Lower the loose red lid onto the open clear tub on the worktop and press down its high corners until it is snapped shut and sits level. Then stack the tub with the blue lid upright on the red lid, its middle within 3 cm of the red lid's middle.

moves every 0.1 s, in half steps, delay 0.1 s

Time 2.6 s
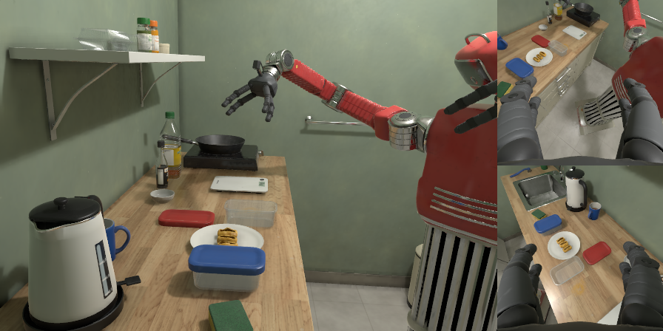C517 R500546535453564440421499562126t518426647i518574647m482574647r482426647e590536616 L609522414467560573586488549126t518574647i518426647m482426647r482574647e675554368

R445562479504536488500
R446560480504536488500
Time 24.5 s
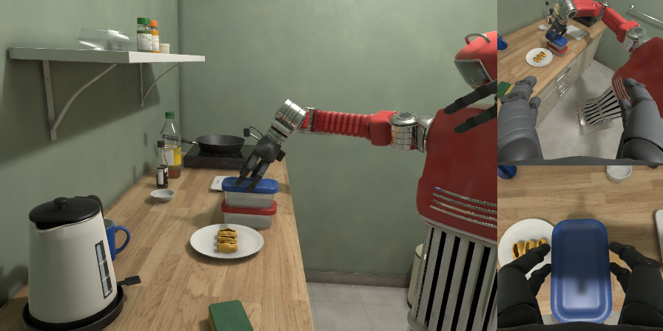C517 R505591517448586504507500600087t518448646i518551647m482554646r482446646e558555592 L609522414467560573586488549126t518574647i518426647m482426647r482574647e675554368

Rr500522499
Rt500499500i500502500m500479500r500521500
Rt500495500i500506500m500483501r500517501
R502496502t500492500i500509500m500487502r500512502
R502494502t500490500i500511500m500492503r500508503
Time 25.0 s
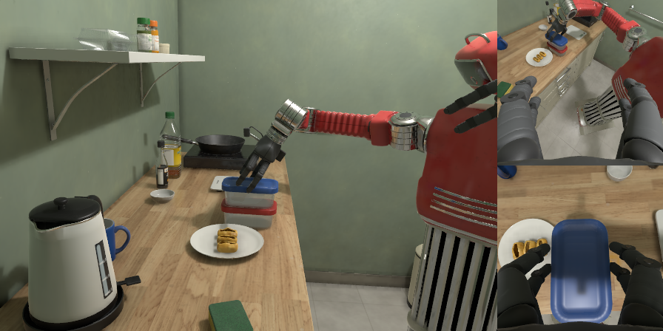C517 R505591517448586504507500600094t518445647i518555647m482554646r482446646e558555592 L609522414467560573586488549126t518574647i518426647m482426647r482574647e675554368

R502494500t500490500i500511500m500498504r500502504
R504494501t500489500i500511500m500504504r500496504
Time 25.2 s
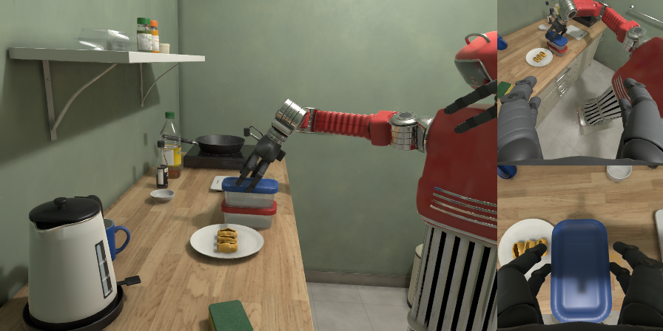C517 R505591517448586504507500600107t518438647i518562647m482555648r482445648e558555592 L609522414467560573586488549126t518574647i518426647m482426647r482574647e675554368

Rt500491500m500506502r500493502
Rt500495500m500508500r500490499
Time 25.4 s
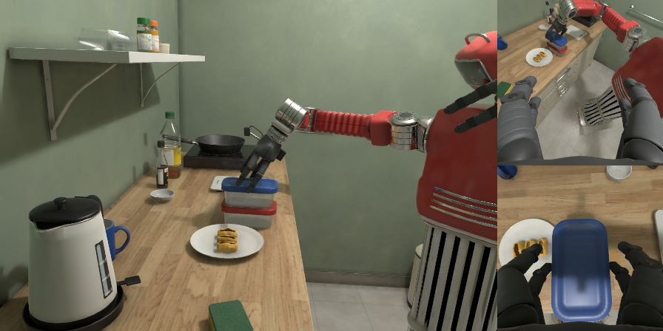C517 R505590517448586504507500600122t518431647i518569647m482558651r482443651e558555592 L609522414467560573586488549126t518574647i518426647m482426647r482574647e675554368

Rt500499500m500510497r500489497
Rt500501500m500509496r500491496
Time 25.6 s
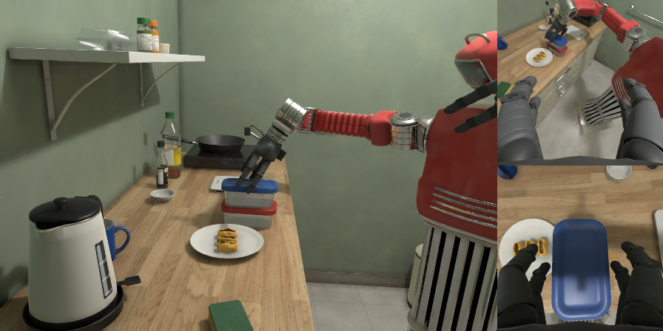C517 R505590517448586504507500600126t518428647i518571647m482562650r482437650e558555592 L609522414467560573586488549126t518574647i518426647m482426647r482574647e675554368

Rm500507497
R502496500
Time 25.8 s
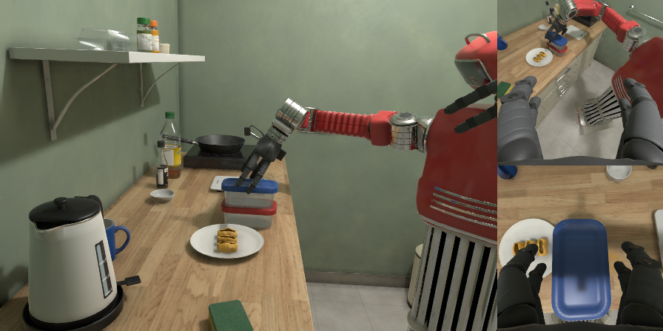C517 R505590517448586504507500600126t518429647i518571647m482568648r482431648e558555592 L609522414467560573586488549126t518574647i518426647m482426647r482574647e675554368

hold
Rr500499500
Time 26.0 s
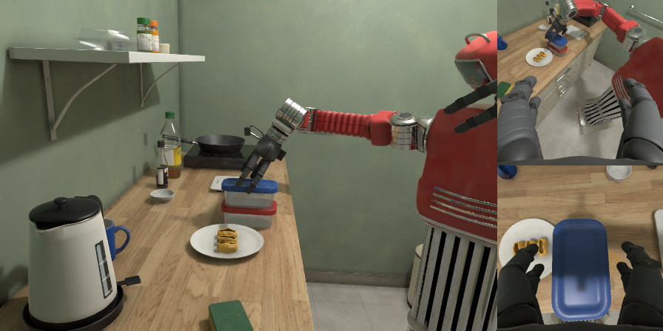C517 R505590517448586504507500600126t518429646i518571647m482570647r482429647e558555592 L609522414467560573586488549126t518574647i518426647m482426647r482574647e675554368

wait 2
R502480502
R502458502
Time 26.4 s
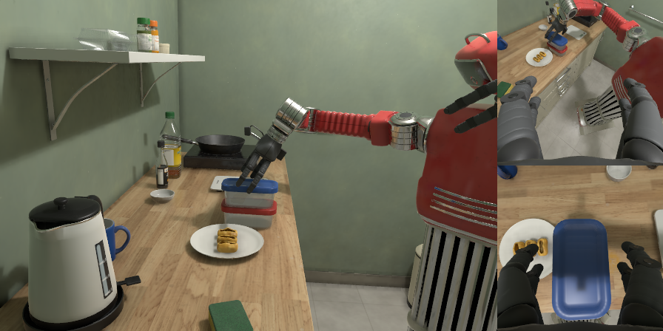C517 R506590517448586504507500600126t518429646i518571647m482570647r482429647e558555591 L609522414467560573586488549126t518574647i518426647m482426647r482574647e675554368

R510440502498500498500
R520430503499500494500
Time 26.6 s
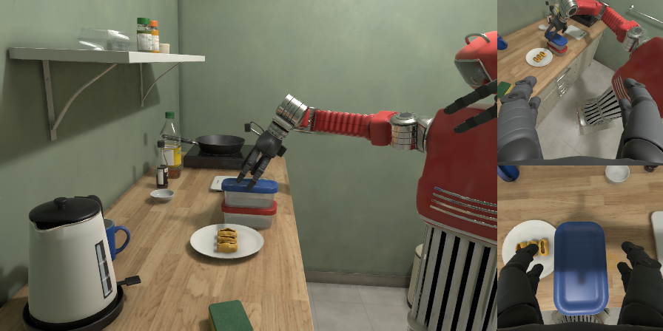C517 R506585517449586504507500600126t518429646i518571647m482570647r482429647e557555591 L609522414467560573586488549126t518574647i518426647m482426647r482574647e675554368

R525438506499500492500
R527454506499500492500
